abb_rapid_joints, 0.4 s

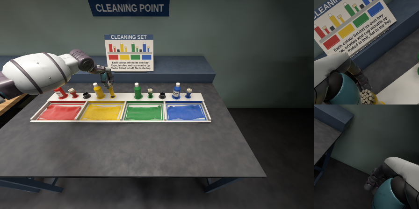R joints 135 118 -100 110 81 -64 4, 423 -746 259, 0 0 -100, 98 -20 0, 56, tips 22 20 153, 30 96 155, 6 96 154. L joints 102 55 -83 88 64 -55 33, 858 340 166, -1 0 -100, -99 11 1, 29, tips 21 -32 153, 30 -81 155, 6 -82 154. Torso joints 473. Base. Head 0 46. Camera 200 0 636, 70 0 -72, 0 -100 0
T_ROB_R: MoveAbsJ [134.6,118.5,-100.4,110.2,81.2,-64.0,3.9], vmax, fine, tool0;
T_ROB_R: g_MoveTo 55.8;
T_ROB_R: Set_thumb [21.8,19.8,153.1];
T_ROB_R: Set_index [29.8,96.0,154.6];
T_ROB_R: Set_middle [5.7,95.9,154.0];
T_ROB_L: MoveAbsJ [101.6,55.3,-83.1,88.5,64.3,-54.5,33.2], vmax, fine, tool0;
T_ROB_L: g_MoveTo 28.8;
T_ROB_L: Set_thumb [21.4,-32.1,153.1];
T_ROB_L: Set_index [29.7,-81.0,154.5];
T_ROB_L: Set_middle [5.9,-81.6,154.5];
Set_torso [473.1];
Set_base [0.0,0.0,0.0];
Set_head [0.0,45.8];

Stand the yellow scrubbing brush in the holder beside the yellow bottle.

T_ROB_R: MoveAbsJ [134.7,118.5,-100.2,110.3,81.3,-64.1,3.8], vmax, fine, tool0;
T_ROB_R: g_MoveTo 55.5;
T_ROB_R: Set_thumb [21.8,20.1,153.1];
T_ROB_R: Set_index [30.0,95.5,154.6];
T_ROB_L: MoveAbsJ [101.2,54.2,-83.4,85.3,64.1,-53.0,32.2], vmax, fine, tool0;
T_ROB_L: g_MoveTo 14.0;
T_ROB_L: Set_thumb [22.5,-42.5,151.0];
T_ROB_L: Set_index [29.9,-73.8,152.9];
T_ROB_L: Set_middle [6.1,-78.6,153.4];
Set_base [0.0,0.1,0.0];
Set_head [0.1,45.8];
